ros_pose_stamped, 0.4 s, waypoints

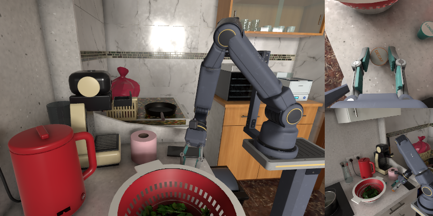R 420 19 42, 34 66 -67, 89 -46 0, 38. Camera 562 497 412, -9 -95 -31, -100 9 2
pose: {position: {x: 0.4196, y: 0.0187, z: 0.0421}, orientation: {x: -0.779, y: -0.477, z: -0.348, w: 0.211}}
gripper: {position: 0.0379}

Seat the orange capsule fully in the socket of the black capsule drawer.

pose: {position: {x: 0.4205, y: 0.0184, z: 0.0512}, orientation: {x: -0.781, y: -0.474, z: -0.349, w: 0.209}}
gripper: {position: 0.0281}
